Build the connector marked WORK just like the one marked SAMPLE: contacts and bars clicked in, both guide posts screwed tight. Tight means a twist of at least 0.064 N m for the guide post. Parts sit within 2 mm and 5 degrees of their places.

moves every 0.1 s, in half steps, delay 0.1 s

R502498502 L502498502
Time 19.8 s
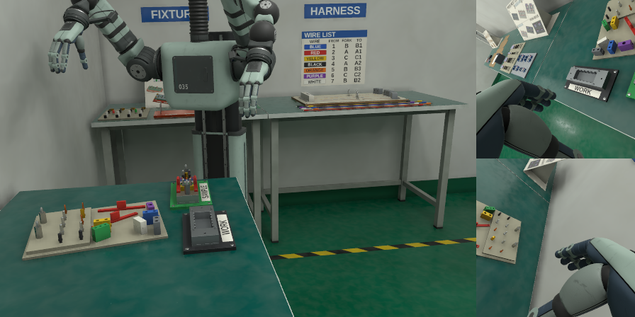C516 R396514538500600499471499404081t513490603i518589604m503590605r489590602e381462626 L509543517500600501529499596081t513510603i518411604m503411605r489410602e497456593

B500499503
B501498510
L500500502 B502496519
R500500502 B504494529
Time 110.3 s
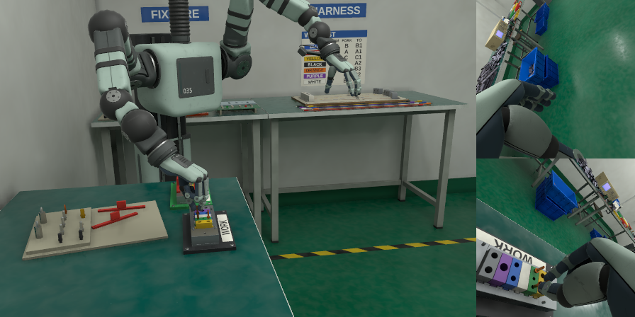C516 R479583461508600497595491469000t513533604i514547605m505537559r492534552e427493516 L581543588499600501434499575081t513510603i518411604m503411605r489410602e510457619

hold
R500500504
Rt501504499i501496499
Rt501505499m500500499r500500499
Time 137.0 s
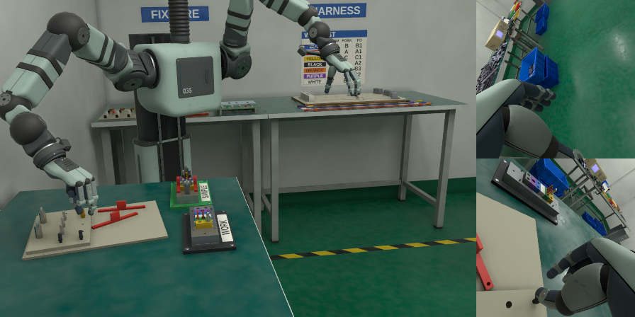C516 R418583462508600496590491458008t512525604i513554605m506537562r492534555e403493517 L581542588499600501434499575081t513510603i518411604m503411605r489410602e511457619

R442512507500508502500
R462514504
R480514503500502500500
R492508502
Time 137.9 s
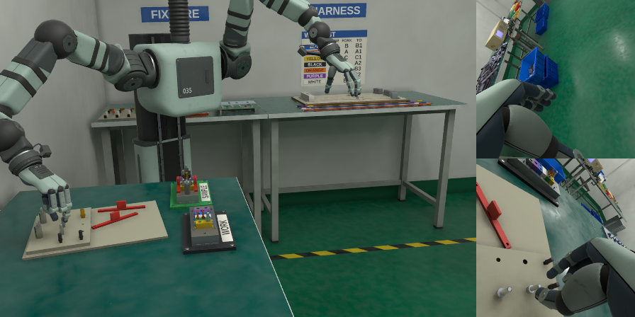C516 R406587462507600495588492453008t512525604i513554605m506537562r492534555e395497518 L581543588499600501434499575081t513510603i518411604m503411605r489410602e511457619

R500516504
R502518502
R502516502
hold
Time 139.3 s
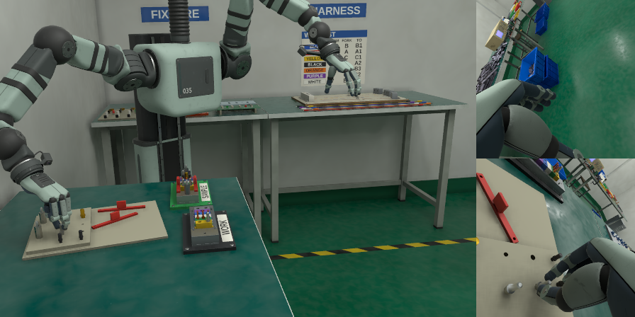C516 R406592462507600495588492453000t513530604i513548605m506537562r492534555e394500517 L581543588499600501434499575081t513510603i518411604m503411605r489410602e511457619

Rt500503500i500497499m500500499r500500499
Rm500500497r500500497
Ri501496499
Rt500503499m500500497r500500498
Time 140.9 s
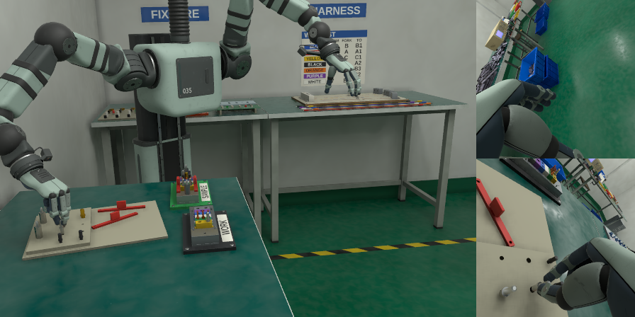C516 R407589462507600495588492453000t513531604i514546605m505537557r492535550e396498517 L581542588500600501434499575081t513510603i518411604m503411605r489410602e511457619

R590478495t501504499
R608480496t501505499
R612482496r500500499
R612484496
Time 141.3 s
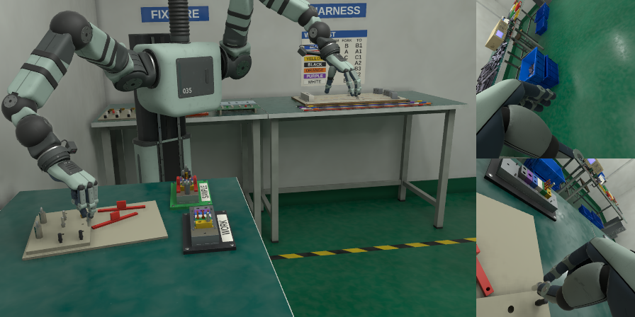C516 R424585461507600495588492453000t513531604i514546605m505537557r492535551e407492517 L581543588499600501434499575081t513510603i518411604m503411605r489410602e511457619

R612484496t500503499
R612484496t500502499i500498499
R612482496m500500501r500500501
R610484496i500499500r500500502
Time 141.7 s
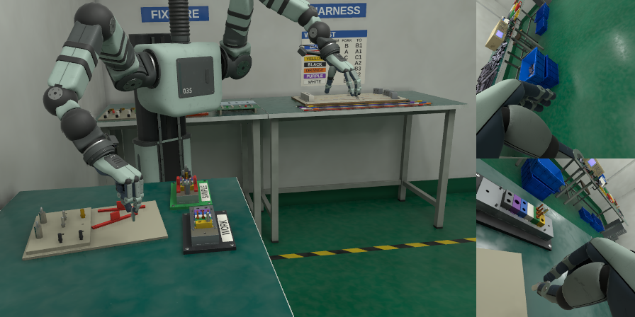C516 R448581459507600495588492453000t513530604i514546605m505537557r492535550e421488518 L581542588500600501434499575081t513510603i518411604m503411605r489410602e511457619

R606484496t501504499i501497499
R596488497i501495499
R580494498m500500499r500500499
R558502499t500504499
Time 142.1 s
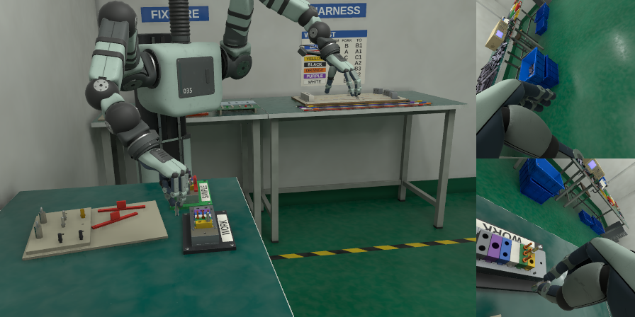C516 R471579458507600495588492453000t513531604i514546605m505537558r492535552e433488519 L581543588499600501434499575081t513510603i518411604m503411605r489410602e510457619

R536510500500500498500i500496499
R518512501t500503499i500497499
Ri500498499m500500501
Rt500502500r500500501
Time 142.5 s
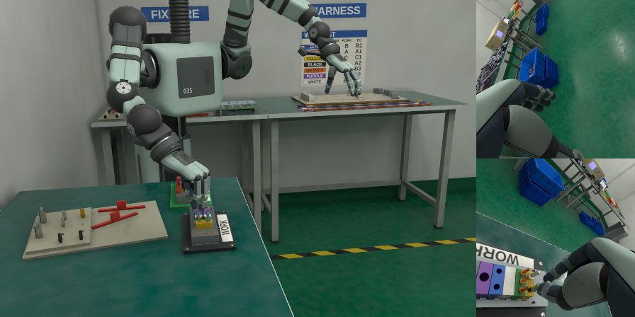C516 R480581458508600496588491453000t513531604i514546606m505537557r492535551e438491519 L581543588499600501434499575081t513510603i518411604m503411605r489410602e510457619

Rm500500502
Ri500499500r500500502
R500500502t501502500m500500502
R500502502r500499502
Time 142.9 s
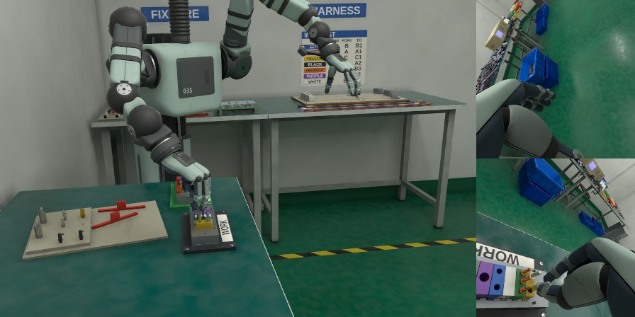C516 R480581458508600496588491453000t512530605i514546605m505537559r492535552e438491519 L581542588499600501434499575081t513510603i518411604m503411605r489410602e510457619

R500504502
R500504502t500501499
R500504502m500500501
R500504502
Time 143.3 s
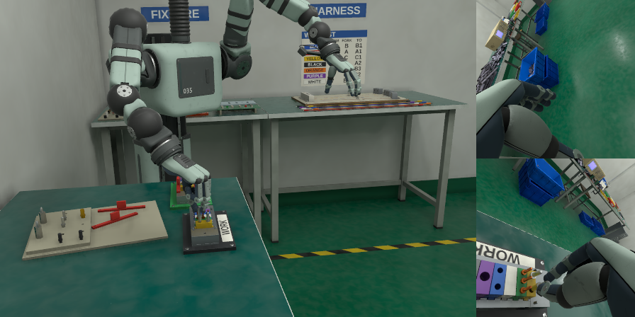C516 R480582457508600496588491453000t513530605i513547606m505537560r492534554e438492519 L581543588499600501434499575081t513510603i518411604m503411605r489410602e510457619

hold
R500500502
hold
hold
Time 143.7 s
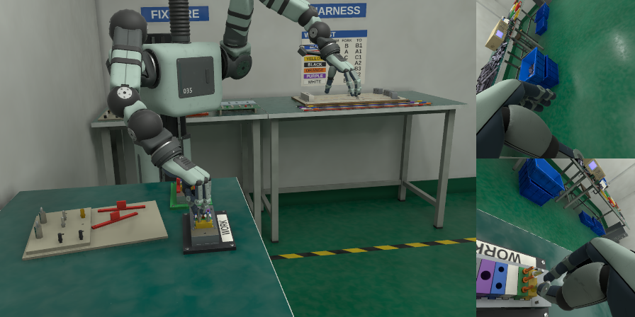C516 R480583457508600496588491453000t513530604i513546606m505537561r492534554e438492518 L581543588499600501434499575081t513510603i518411604m503411605r489410602e510457619

R500498504
R500500504
R500504504
R498508504
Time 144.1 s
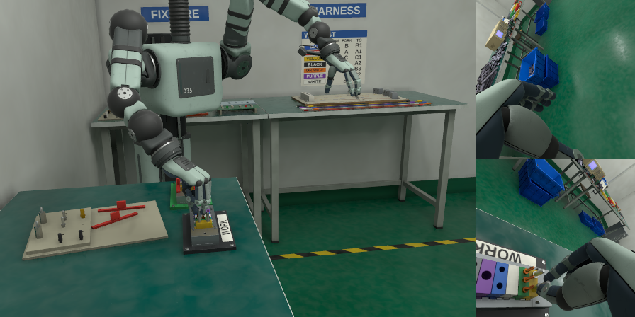C516 R480583457508600496588491453000t513530604i513546606m505537561r492534554e438493518 L581543588499600501434499575081t513510603i518411604m503411605r489410602e510457619

R498506502
R500504502t500501500i500499500
Rt501500500i500501500
Rt500499500
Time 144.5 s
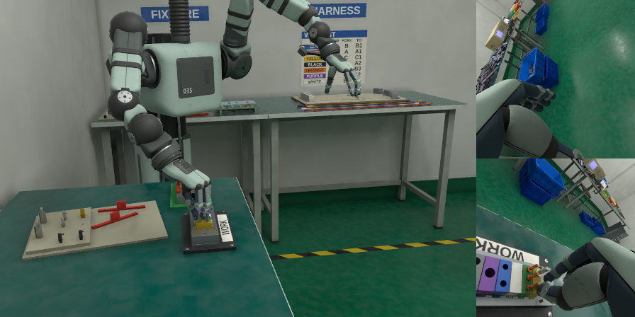C516 R480585457508600496588491453000t513530604i513547606m505537561r492534554e438494518 L581543588499600501434499575081t513510603i518411604m503411605r489410602e510457619

hold
Rt500498500i500501500
Ri500502500
Rt500497500i499505500m500500501r500500501
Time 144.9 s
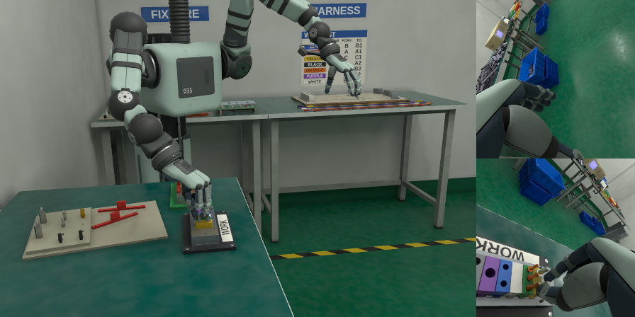C516 R480585457508600496588491453001t513528604i514547606m505537561r492534554e438494518 L581543588499600501434499575081t513510603i518411604m503411605r489410602e510457619

hold
Rt500499500r500500501
Rr500500501
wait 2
R498492502
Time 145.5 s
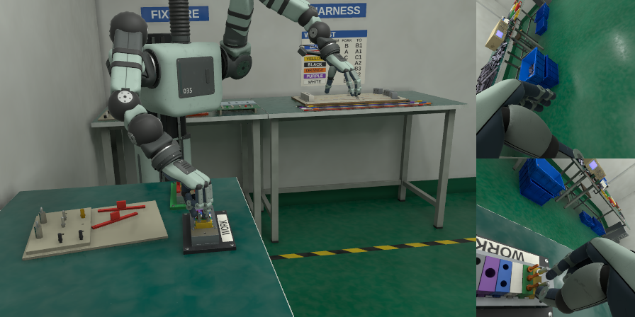C516 R480585457508600496588491453006t513526604i513552606m505537562r492534555e438494518 L581543588499600501434499575081t513510603i518411604m503411605r489410602e510457619

R498486502
R500480504
R496476504m500500501
R474484503500498500500
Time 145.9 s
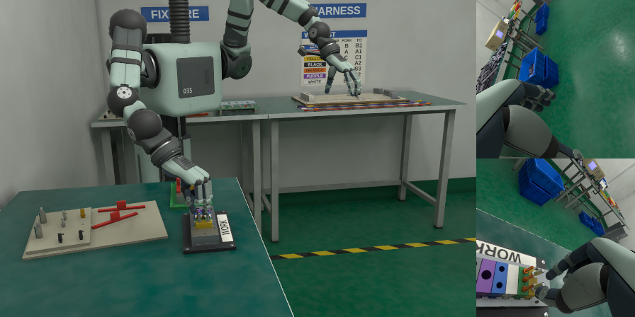C516 R480582457508600495588491453005t513526604i513552606m505537562r492534555e438492518 L581543588499600501434499575081t513510603i518411604m503411605r489410602e510457619

R446496501500496500500t500499500i500501500
R418502500500494500500t500498500i500502499
R398504499500492500500
R388504498500490500500i500502500
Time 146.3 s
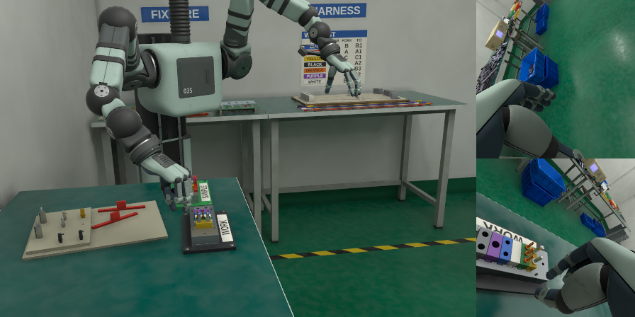C516 R467581457508600496589491456007t513525604i513553605m505537563r492534555e432491518 L581543588499600501434499575081t513510603i518411604m503411605r489410602e510457619

R388504498500490500500
R388504500500490500500
R390504500500492500500
R392504498500492502500
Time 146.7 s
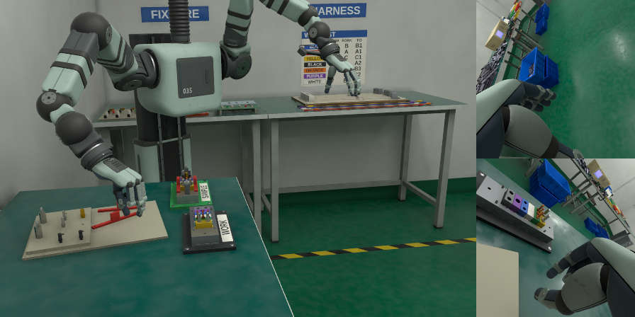C516 R443583456508600496592491463009t513525604i513554605m505537563r492534555e417493515 L581542588499600501434499575081t513510603i518411604m503411605r489410602e510457619

R398506499500492502500
R414510501500492500500
R432514502500494500500
R456516502
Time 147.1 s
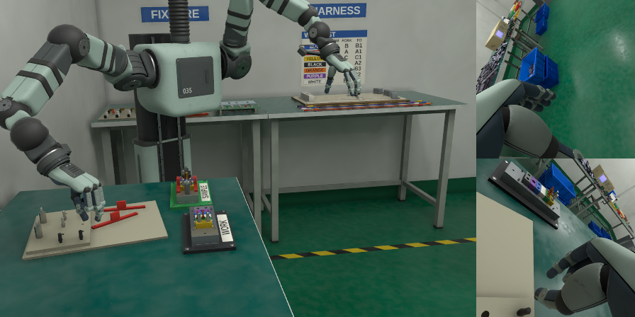C516 R423585456508600497594491468009t513525604i513554606m505537563r492534555e403500514 L581542588499600501434499575081t513510603i518411604m503411605r489410602e511457619

R476514501
R492508502
hold
hold
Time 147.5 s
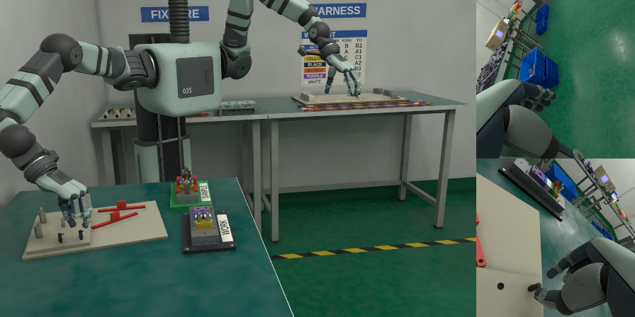C516 R418588455508600497595492468009t513525604i513554606m505537563r492534555e398505514 L581543588499600501434499575081t513510603i518411604m503411605r489410602e511457619

R500498504
R500500504
R502508502
R502518502
R502520502
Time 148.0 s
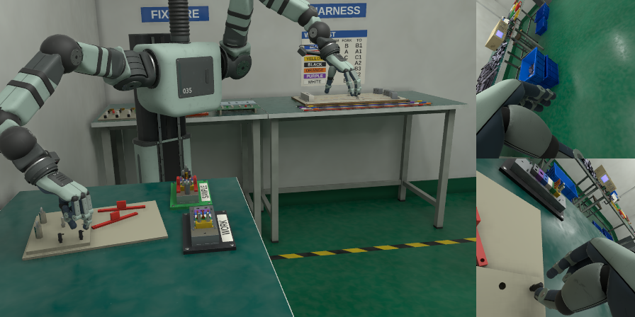C516 R418590455508600497595492468009t513525604i513554606m505537563r492534555e398506514 L581542588499600501434499575081t513510603i518411604m503411605r489410602e511457619

R502516502
R500508502
hold
hold
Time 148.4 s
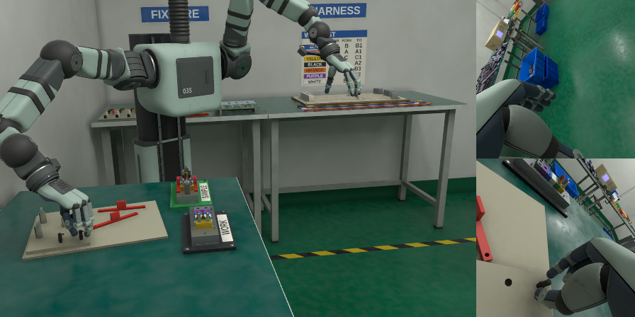C516 R418593455508600497595492468009t513525604i513554606m505537563r492534555e398509514 L581542588499600501434499575081t513510603i518411604m503411605r489410602e511457619

Rt500502500i500498500
Rt500505500i500495500
Ri500494500
Ri500497500
Rt500505499i501495499m500499498r500500499
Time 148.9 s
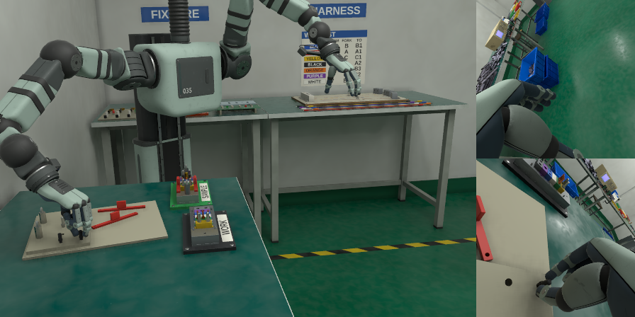C516 R418593455508600497595492468002t513529604i513550606m505537563r492534555e398509514 L581542588499600501434499575081t513510603i518411604m503411605r489410602e511457619

Rt500501500i500499500m500499500r500500501
Rt500501499i501497499r500501500
Rt500504499i500495499m500500498r500500498
Rm500500497
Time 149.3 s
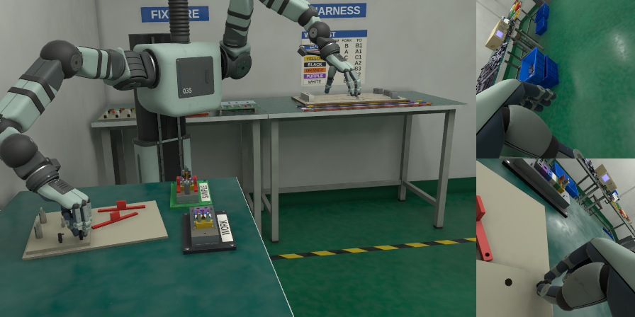C516 R418593455508600497595492468000t513530604i514547605m505536563r492534555e398509514 L581543588499600501434499575081t513510603i518411604m503411605r489410602e511457619

hold
Rt501505499i501495499m500500497r500500498
Rt501503499i501496499
Ri501497499r500501498
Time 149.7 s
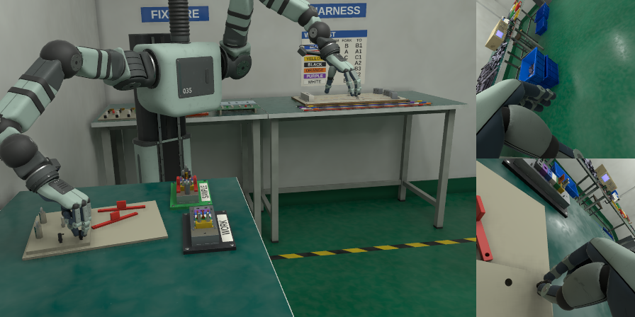C516 R418593455508600497595492468000t513531604i514547606m505536559r492534553e398509514 L581543588499600501434499575081t513510603i518411604m503411605r489410602e511457619

Rt500502500i500498499r500501500
R502494504t500502500i500499499m500500501
R502490504r500500501
R502486502m500500502r500499501
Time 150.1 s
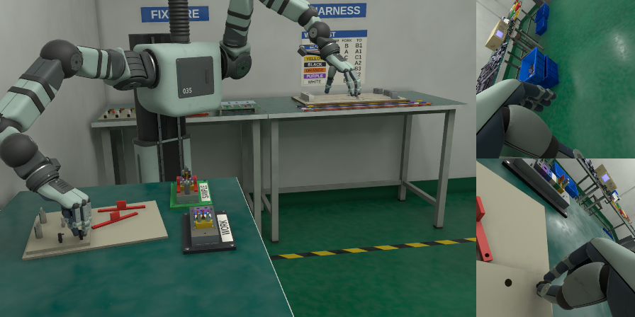C516 R418592455508600497594492468000t513530605i514547605m505536559r492535552e398508514 L581542588499600501434499575081t513510603i518411604m503411605r489410602e511457619

R504482504t501501499i500499500r500499501
R520476507
R541474512m500500501r500500501
R569476518t500501500
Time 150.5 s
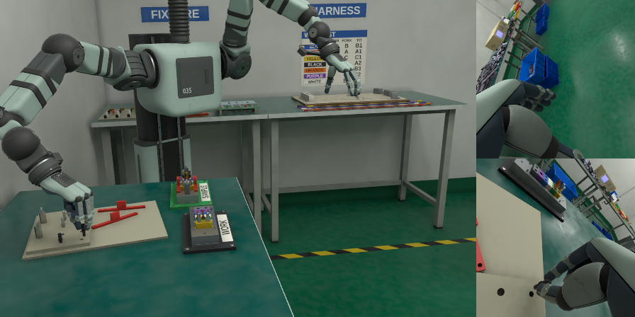C516 R421588456508600497595492468000t513530604i513547606m505536560r492534553e400505514 L581542588500600501434499575081t513510603i518411604m503411605r489410602e511457619

R589480521t500503499i500497499
R597482523t500505499i500496499m500500499r500500499
R599482525t500504499
R601482525i500497499m500500498
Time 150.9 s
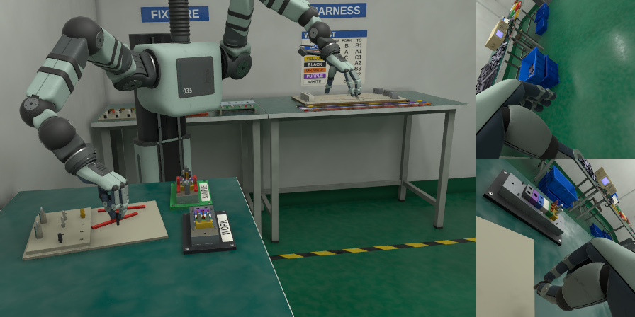C516 R440585460508600497595492468000t513530604i513547606m505536560r492534553e412496514 L581543588499600501434499575081t513510603i518411604m503411605r489410602e511457619

R601482525t500502500m500500499
R601482523i500498499
R601484523t500501500m500500501
R595486523i500499500
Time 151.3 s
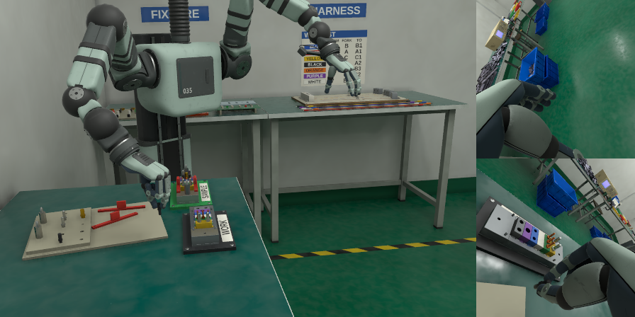C516 R461581464508600497595492469000t513530605i513547605m505536559r492534553e426489517 L581543588500600501434499575081t513510603i518411604m503411605r489410602e510457619

R587488523r500500501
R573492518m500500501
R559498515
R540506510498500498500
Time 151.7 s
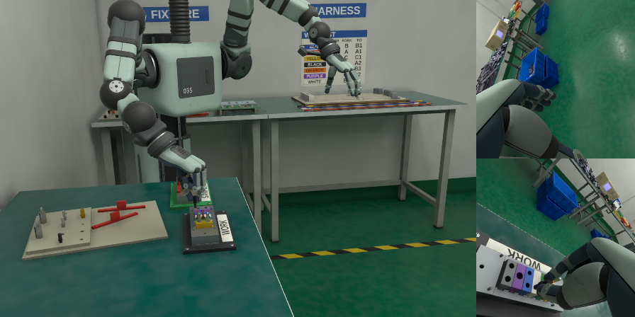C516 R479580468508600497595492469000t513530605i513547606m505536560r492534553e437487521 L581543588499600501434499575081t513510603i518411604m503411605r489410602e510457619

R522512507
hold
R502502502
Rr500500501
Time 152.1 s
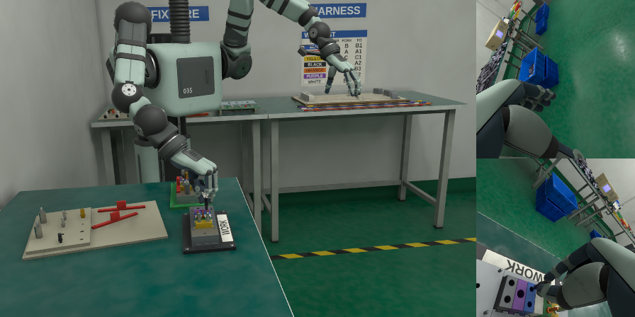C516 R483582469509600496594491469000t513530605i513547606m505536560r492534553e441488521 L581543588499600501434499575081t513510603i518411604m503411605r489410602e510457619

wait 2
R498502502
R498506502m500500501
R500506502
R500504502
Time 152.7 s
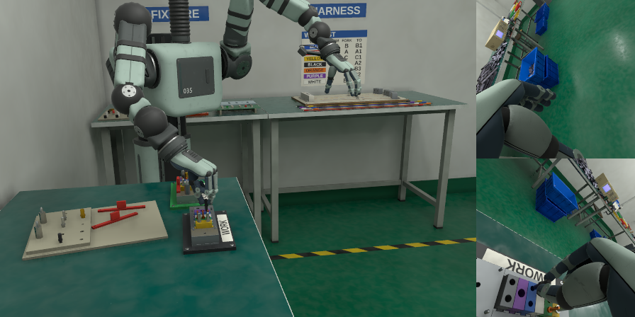C516 R483582469509600496594491469000t513530605i513547606m505536561r492534554e441489521 L581543588499600501434499575081t513510603i518411604m503411605r489410602e510457619

R500504502
R500504504
hold
hold
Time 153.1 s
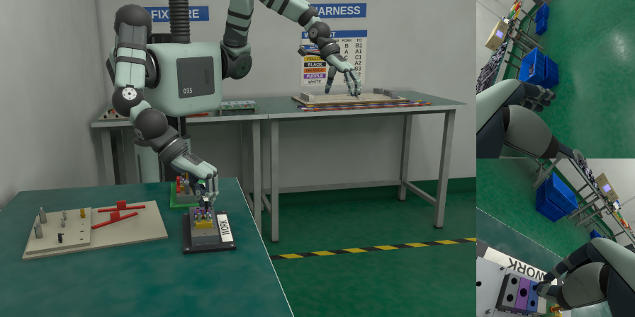C516 R483584469509600496594491469000t513530605i513547606m505536561r492534554e441490520 L581543588499600501434499575081t513510603i518411604m503411605r489410602e510457619

R498500502
hold
hold
R500502502
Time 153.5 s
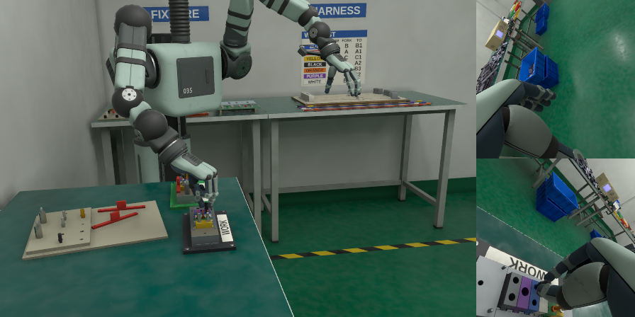C516 R483584469509600496594491469000t513530605i513547606m505536561r492534554e441490520 L581543588499600501434499575081t513510603i518411604m503411605r489410602e510457619

R500506502
R500508502
R500504502i500499500
R500502502t500501500
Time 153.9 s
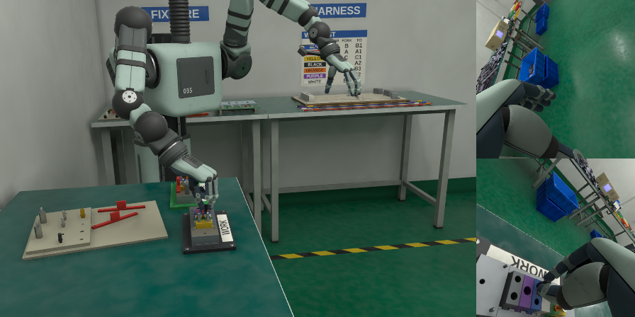C516 R483586469509600496594491469000t513530605i513547606m505536561r492534554e441491520 L581543588499600501434499575081t513510603i518411604m503411605r489410602e510457619

Rt500499500i500501500
hold
Rt500499500i500501500
Rt500498500i500502500
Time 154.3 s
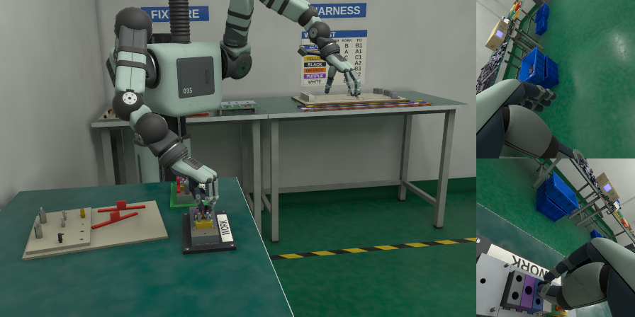C516 R483586469509600496594491469001t513529605i513548606m505536561r492534554e441491520 L581543588499600501434499575081t513510603i518411604m503411605r489410602e510457619

Rt500497500i499504500
hold
Rt500499500m500500501r500500501
hold
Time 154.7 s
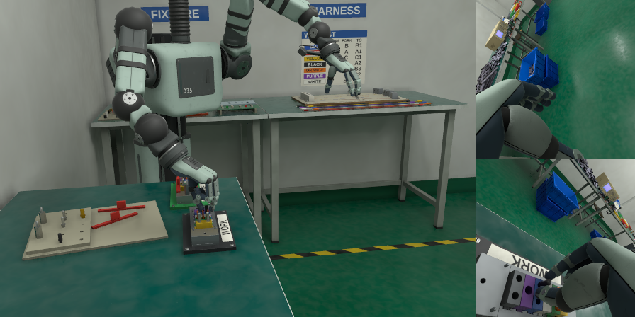C516 R483586469509600496594491469005t512527605i513551606m505536561r492534554e441491520 L581543588499600501434499575081t513510603i518411604m503411605r489410602e510457619

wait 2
R500492502
R500486502
R500480502
R496478504
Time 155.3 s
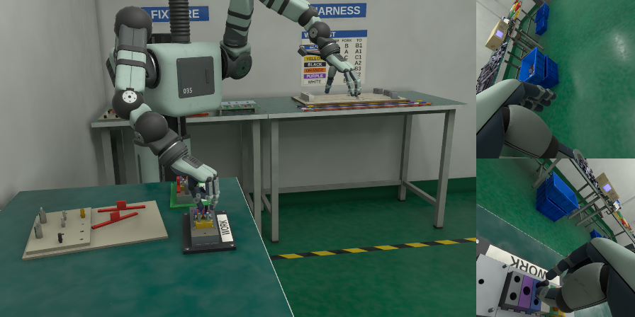C516 R483585469509600496594491469005t512526605i513552606m505537562r492534555e441490520 L581543588499600501434499575081t513510603i518411604m503411605r489410602e510457619

R476484505500504500500
R450492503500506500500
R422498504500510500500t500498500i500502500
R404500505500512500500
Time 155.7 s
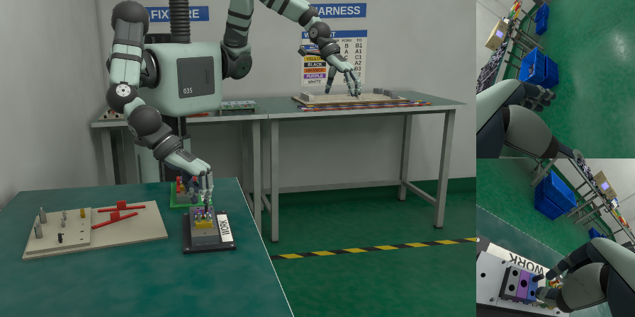C516 R478582469508600496594491466005t512526605i513552606m505537562r492534555e438487521 L581543588499600501434499575081t513510603i518411604m503411605r489410602e510457619

R396500506500512500500
R394500506500512500500
R394502506500514500500
R396500506500514500500e452500495
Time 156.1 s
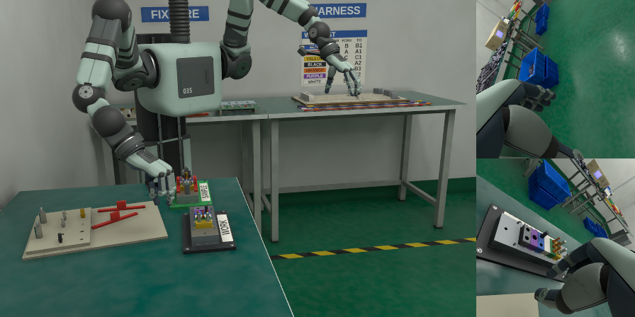C516 R454582470508600495590491457008t512525605i513554606m505537562r492534555e424484520 L581542588499600501434499575081t513510603i518411604m503411605r489410602e510457619

R396500506500512500500
R394500506500512502500
R394500506500514502500
R396500506500514500500
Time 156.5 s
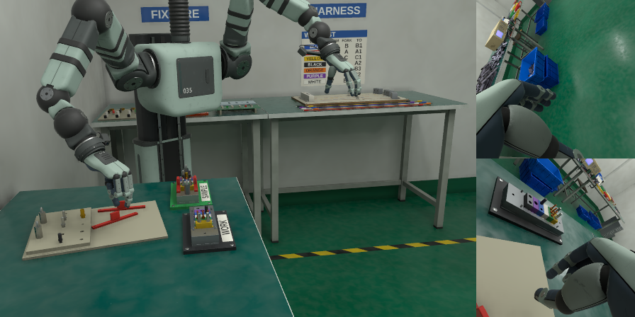C516 R434583471507600494586491450008t512524605i513554606m505537562r492534555e416484520 L581543588499600501434499575081t513510603i518411604m503411605r489410602e511457619

R400502507500512500500
R405502507500512502500
R422504504500510500500
R440510505500508500500
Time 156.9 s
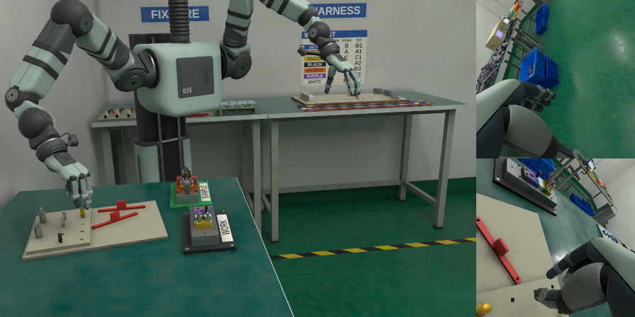C516 R413584471506600494581491442008t512524605i513554606m505537562r492534555e404486520 L581542588499600501434499575081t513510603i518411604m503411605r489410602e511457619

R462514504
R478514503500502502500
R490510503
hold
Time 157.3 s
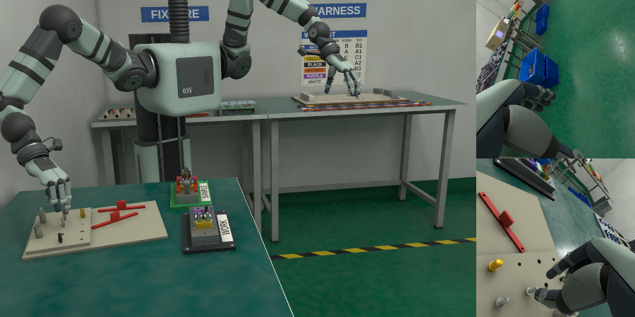C516 R403587472506600494579492439008t512524605i513554606m505537562r492534555e398489520 L581542588499600501434499575081t513510603i518411604m503411605r489410602e511457619

hold
hold
R502508502
R502518502
R502520502
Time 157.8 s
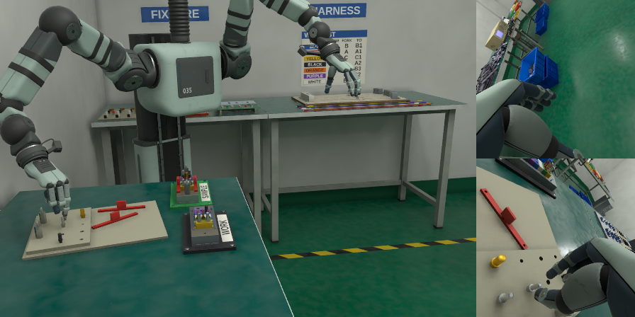C516 R403588472506600494579492439008t512524605i513554606m505537562r492534555e398490520 L581543588499600501434499575081t513510603i518411604m503411605r489410602e511457619

R500516502
R500508502
hold
hold
